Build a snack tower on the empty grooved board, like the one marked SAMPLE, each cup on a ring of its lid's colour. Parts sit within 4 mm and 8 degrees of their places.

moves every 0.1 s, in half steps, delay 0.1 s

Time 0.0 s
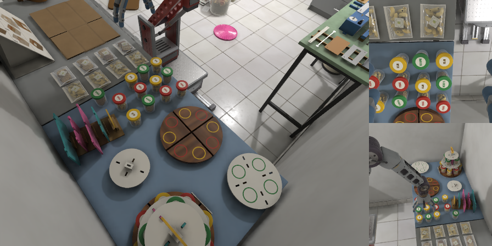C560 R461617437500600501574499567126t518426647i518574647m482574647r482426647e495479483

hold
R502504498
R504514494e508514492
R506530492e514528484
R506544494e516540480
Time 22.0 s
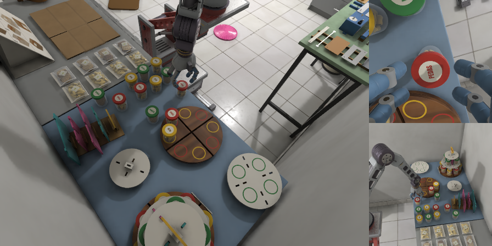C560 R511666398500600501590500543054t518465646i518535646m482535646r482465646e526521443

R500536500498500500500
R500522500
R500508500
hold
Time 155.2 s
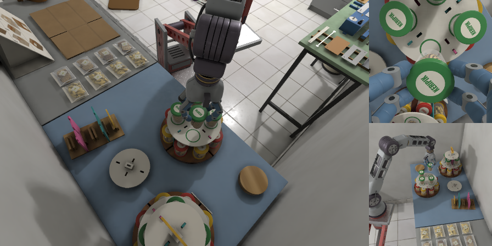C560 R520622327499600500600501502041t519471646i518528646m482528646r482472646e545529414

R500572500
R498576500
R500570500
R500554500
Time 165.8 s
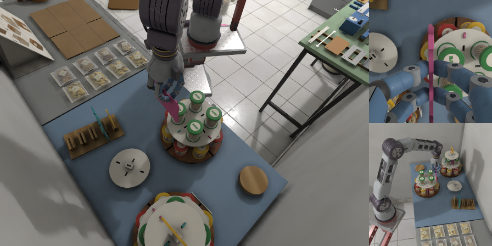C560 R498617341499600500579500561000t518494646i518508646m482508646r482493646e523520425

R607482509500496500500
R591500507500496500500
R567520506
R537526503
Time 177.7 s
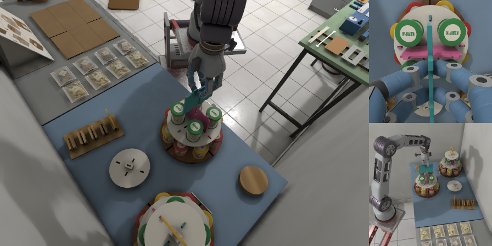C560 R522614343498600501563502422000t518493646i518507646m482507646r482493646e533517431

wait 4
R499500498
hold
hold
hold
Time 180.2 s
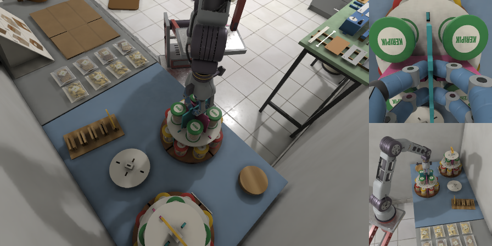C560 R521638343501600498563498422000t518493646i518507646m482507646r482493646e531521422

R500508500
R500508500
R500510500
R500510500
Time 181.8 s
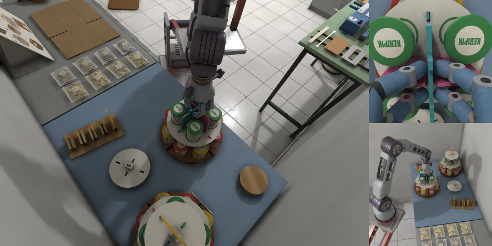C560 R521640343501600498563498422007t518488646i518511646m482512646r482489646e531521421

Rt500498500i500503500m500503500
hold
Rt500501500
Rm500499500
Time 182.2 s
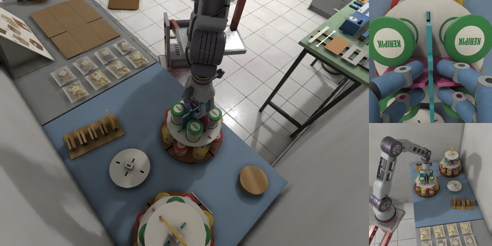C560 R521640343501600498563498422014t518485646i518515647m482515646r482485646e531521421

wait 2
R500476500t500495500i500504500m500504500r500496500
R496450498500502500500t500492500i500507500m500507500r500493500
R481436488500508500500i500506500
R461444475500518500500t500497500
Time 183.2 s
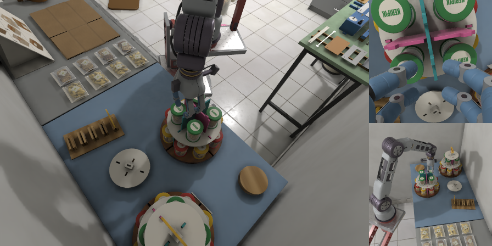C560 R510630336501600499548498412028t518478646i518522647m482522646r482478646e527522419

R420550451501536502500
R418550452501538502500
R421552452501538502500
R421550452500536500500
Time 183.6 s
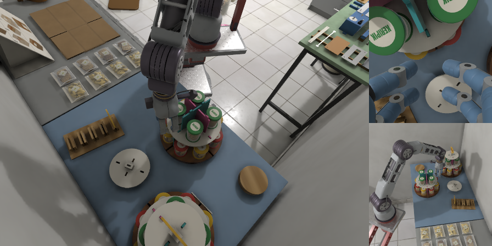C560 R493640327501600500523500403028t518478646i518522647m482522646r482478646e518532407

R421550452500536500500
R419550453499536503500
R421552452499536503500
R423554451499536503500
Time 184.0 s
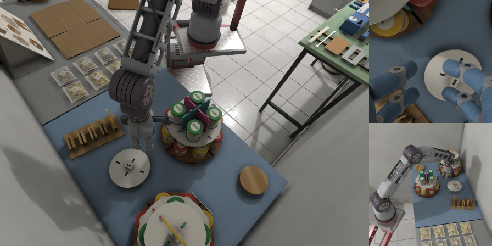C560 R477650317500600501497501400028t518478646i518522647m482522646r482478646e508545395

R425560455501534502500
R433564459500532500500
R450564472498524501500
R471556483498514501500
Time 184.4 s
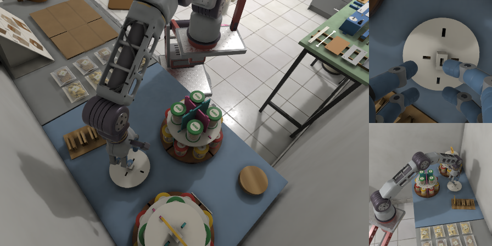C560 R461662308500600502472502404028t518478646i518522647m482522646r482478646e499563386

R488532491
R495512496
hold
R500500500
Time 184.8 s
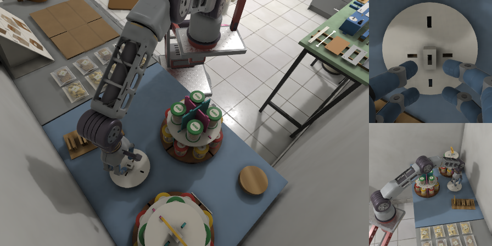C560 R457670305500600502466501406028t518478646i518522647m482522646r482478646e496570383

R500502500
R500512500
R501524502
R501530502
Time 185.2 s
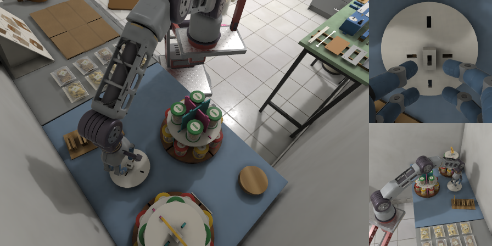C560 R457671305499600501467501406028t518478646i518522647m482522646r482478646e496570383

R498530501
R500530500
R500526500
R500514500
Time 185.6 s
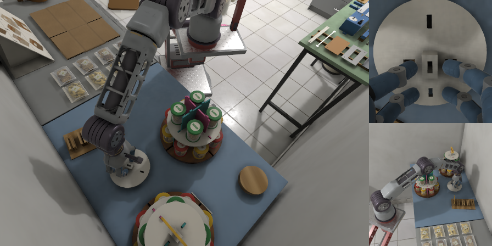C560 R458678306500600501467501406028t518478646i518522647m482522646r482478646e495573382

hold
R500500500
hold
Rt500501500i500498500m500499500r500501500
Rt500505500i500495500m500495500r500504500
Rr500508500
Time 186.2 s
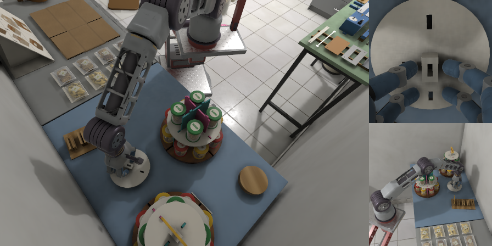C560 R457679306500600501467501406028t518478646i518522647m482522646r482478646e495574381

Rt500504500i500495500m500495500r500504500
Rt500504500i500495500m500495500r500504500
Rt500504500i500495500m500495500r500504500
Rt500503499i500495498m500496498r500504499
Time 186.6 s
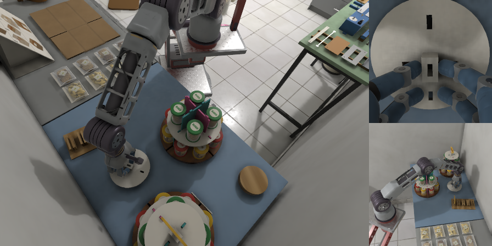C560 R457679306500600501467501406016t518484647i518516647m482515647r482484646e495574381

Rt500510496i500484493m500486494r500514494
Rt500517492i500475487m500478488r500522489
Rt500519491i500473486m500478488r500522488
R500496500t500520490i500472485m500481490r500519490
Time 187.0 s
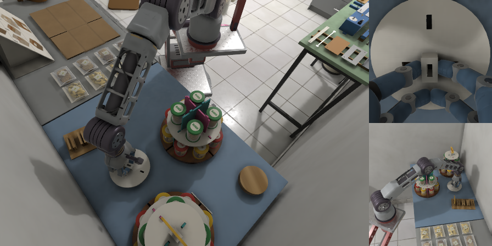C560 R457679306500600501467501406012t518485646i518514646m482505642r482494642e495574381

R500478500i500472486
R500452500
R500424500
R501404502
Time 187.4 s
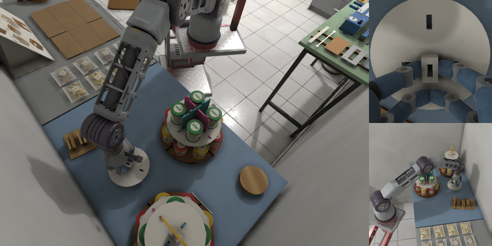C560 R457672306499600501467501406012t518486646i518514646m482505642r482494643e496572382

R509392506500502500500
R516392511500504500500
R529398520502508499500
R540404527502510499500
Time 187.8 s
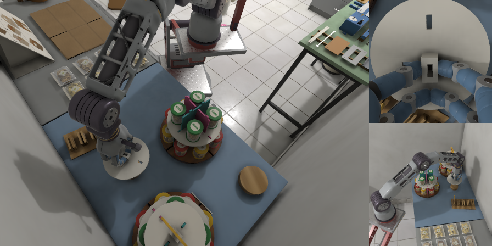C560 R460651307499600501465500406012t518486646i518514646m482505643r482494643e499561387

R556416538500514500500
R569430547500518500500
R580448554502520499500
R584460556502522499500
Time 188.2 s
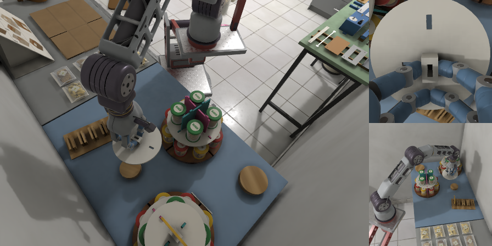C560 R472635315499600501455500411012t518486646i518514646m482505643r482494643e506545397

R588466559502522499500
R586468560500522500500
R588470559500522500500
R589470560502522499500
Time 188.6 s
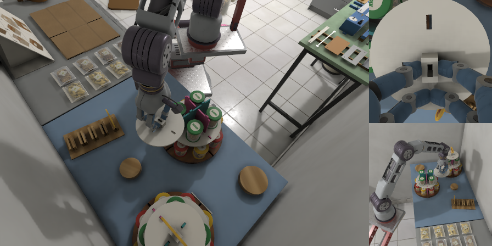C560 R490628327499600501441500419012t518486646i518514646m482505643r482494643e517531409

R589470560502522499500
R587474561501522497500
R586488560499522498500
R581504556500522500500
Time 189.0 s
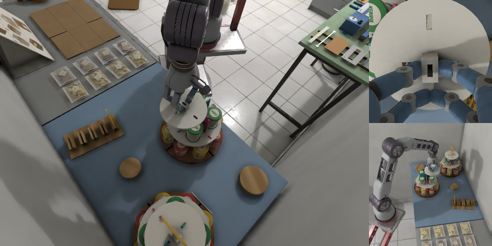C560 R508622340499600501429500429012t518486646i518514646m482505643r482494643e527521422

R559526539502516499500
R531540521
R511532507
R504512502
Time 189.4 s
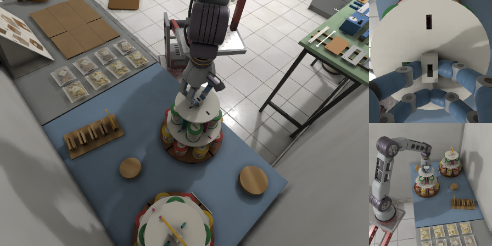C560 R518628347499600502423500436012t518486646i518514646m482505643r482494643e531518428

hold
R499500498500502500500
hold
hold
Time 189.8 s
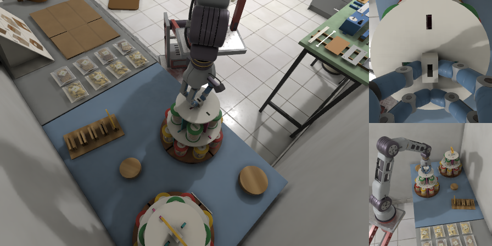C560 R519628347499600502423501437012t518486646i518514646m482505643r482494643e531518427

hold
R500504500
R500510500
R500512500
R500512500
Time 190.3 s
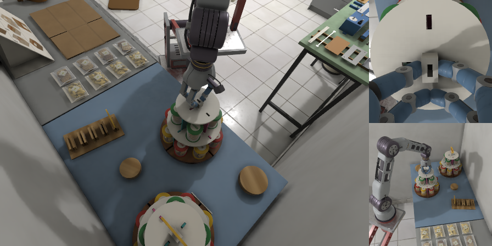C560 R519630347499600502422500437012t518486646i518514646m482505643r482494643e531518427

R500512500
R500512500
R500510500
R500510500
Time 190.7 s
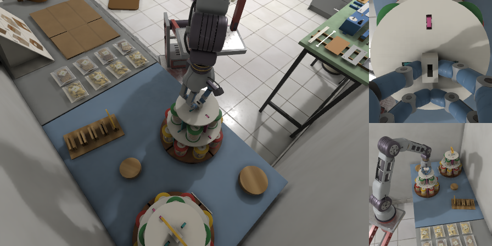C560 R519632347499600502422501437012t518486646i518514646m482505643r482494643e531519426

hold
hold
R500500500
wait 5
Rt500512495i500482493m500489495r500511495
Rt500502499i500497499m500498499r500502499
Rt500499500i500501500m500501500r500499500
hold
Rt500499500
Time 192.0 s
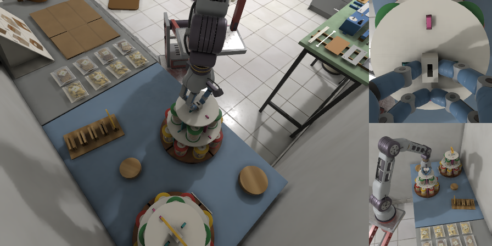C560 R519633347499600501423500437016t518484646i518516646m482507643r482492643e531519425

Ri500500499m500501500r500499500
Rt500496500i500503500m500503500r500497500
Rt500493500i500506500m500510502r500491502
Rt500495500m500512502r500489502
Rm500511502r500490502
R500494500m500507502r500494502
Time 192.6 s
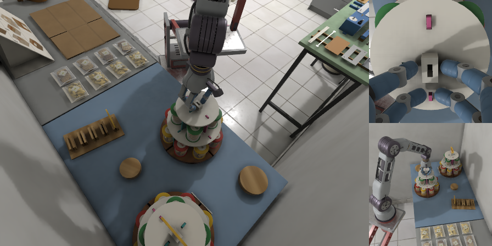C560 R519633347499600502422501437027t518478646i518520646m482514645r482485645e531519425

R500476500r500496501
R501458502m500502501r500498501
R501446502
R500450500
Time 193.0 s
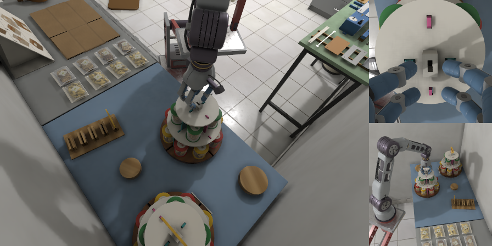C560 R519629347499600501422500437028t518478646i518522646m482521646r482479646e531518427

R500470500
hold
hold
R472512501m500499500r500501500
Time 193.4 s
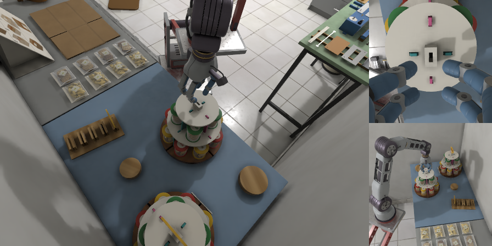C560 R519622347499600501422500437028t518478646i518522646m482521646r482478647e532517430

R440524502500502500500t500503500i500496500m500496500r500504500
R415532503500504500500m500495500r500505500
R406534504500506500500t500504500m500495500r500505500
R402536504t500503500i500496500r500504500
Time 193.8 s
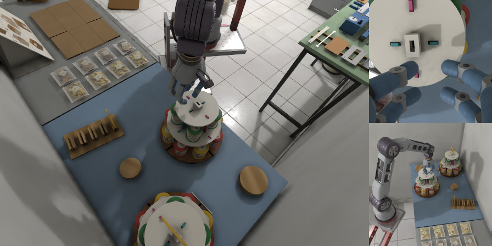C560 R509626347500600502422501438024t518480646i518519646m482519647r482481647e528518428

R400538505500504500500t500503500m500498500
R400538505501504502500t500501500i500498500m500497499r500503499
R400540505499506503500t500507498i500490497m500488496r500512496
R402538504t500501500i500499500m500500501r500500501
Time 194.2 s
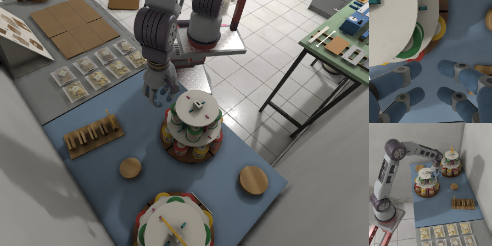C560 R488634348500600502420501440017t518483646i518516646m482515646r482485646e519522423

R400536505500504500500t500503500i500495499m500496499r500504499
R399538504500504500500t500498502i500504502m500506502r500494502
R400538505501506502500t500499501m500504501
R402540504499506503500
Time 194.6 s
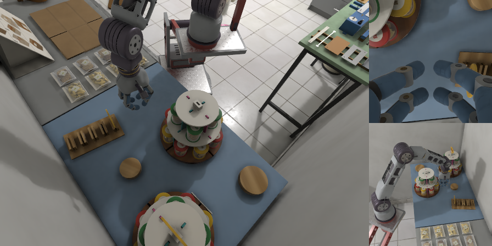C560 R470640349501600502418502443010t518486646i518512645m482511645r482489646e508528418

R403542503
R407548506500504500500
R416552505500504500500
R437556504
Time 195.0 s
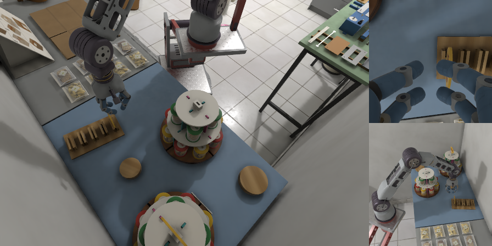C560 R448650350500600502416501446014t518485647i518515647m482515647r482485647e495536413

R461550501499502503500
R481532500
hold
R500500500
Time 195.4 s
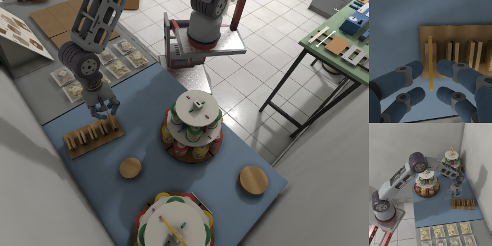C560 R438660351500600502415501447014t518485647i518515647m482515647r482485647e488543410

hold
R500502500
R500514500
R501526502
R501534502
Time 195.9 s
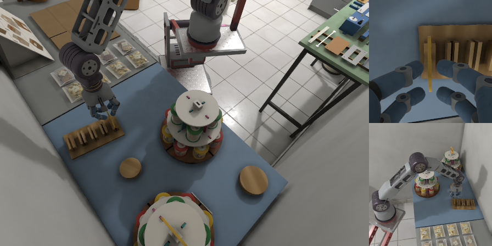C560 R438661351500600502415501447014t518485647i518515647m482515647r482485647e488543409

R500536500
R500536500
R500530500
R500518500
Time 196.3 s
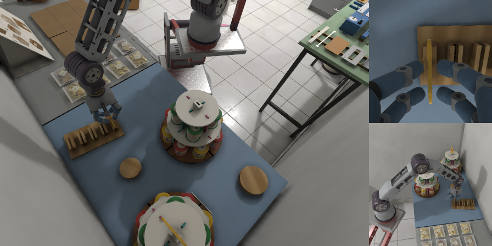C560 R438668351500600502415501447014t518485647i518515647m482515647r482485647e486546407

hold
hold
Rt500502500i500498500m500498500r500502500
Rt500505500i500495500m500495500r500505500
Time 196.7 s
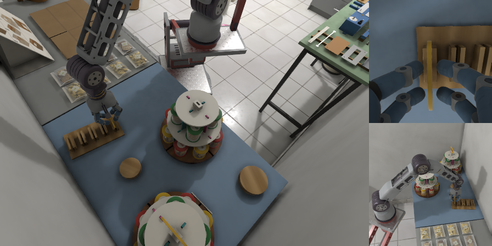C560 R438671351500600502415501447014t518485647i518515647m482515647r482485647e485548407

Ri500495500m500495500r500505500
Rt500505500i500494500m500495500r500505500
Rt500505500i500494500m500495500r500505500
Rt500505500i500494500m500495500r500505500
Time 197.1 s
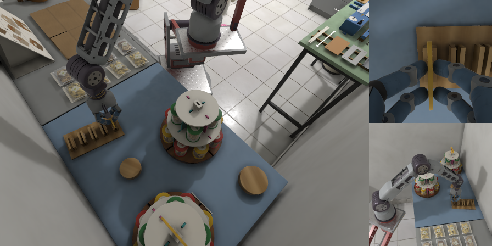C560 R438671351500600502415501447003t518490647i518510647m482510647r482490647e485548407

Rt500505497i500491496m500492496r500508496
Rt500515491i500476486m500477487r500523487
Rt500525484i500464474m500465475r500535475
Rt500527483i500463472m500463473r500538473
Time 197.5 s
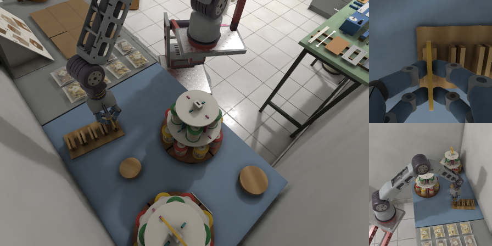C560 R438671351500600502415501447000t518492646i518507647m482508646r482492646e485548407

R500496500i500463473r500537474
R500478500m500464474
R503452501
R504424500
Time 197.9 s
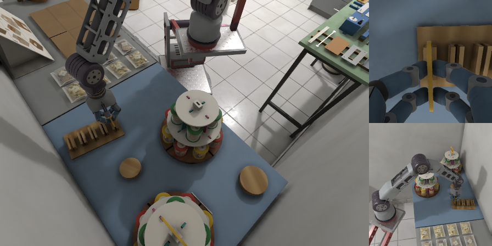C560 R438669351500600502415501447000t518493646i518507646m482507646r482493646e486547407

R512406500
R531400497500498500500
R553406495
R574418494502496499500
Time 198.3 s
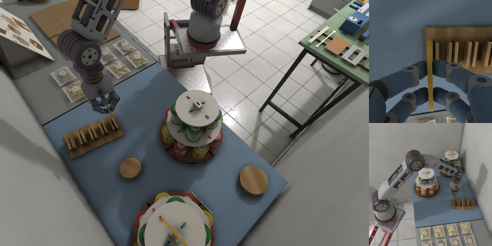C560 R443649351499600501415500447000t518493646i518507646m482507646r482493646e492538413

R586430494502496499500
R595440491500496500500
R598448491499496498500
R600450490501494497500
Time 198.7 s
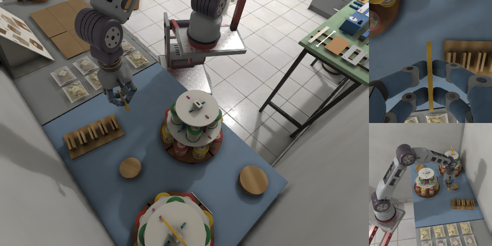C560 R460635349499600501417500445000t518493646i518507646m482507646r482493646e504528419

R600452490
R601450489502496499500
R600450490500496500500
R601452492500494500500
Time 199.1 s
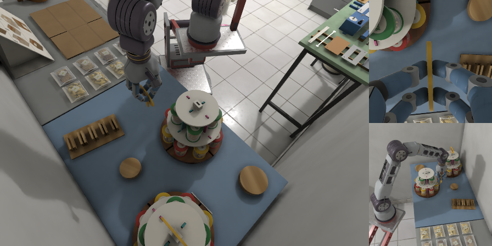C560 R481624347499600502419500442000t518493646i518507646m482507646r482493646e516522424

R601452492
R601452492501496497500
R600452490501494497500
R600458490
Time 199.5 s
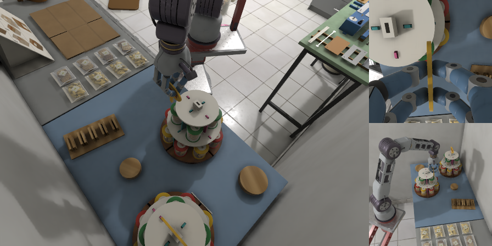C560 R502614345499600502421500439000t518493646i518507646m482507646r482493646e526518429

R598466491500496500500
R577492492500496500500
R551514495
R522520498
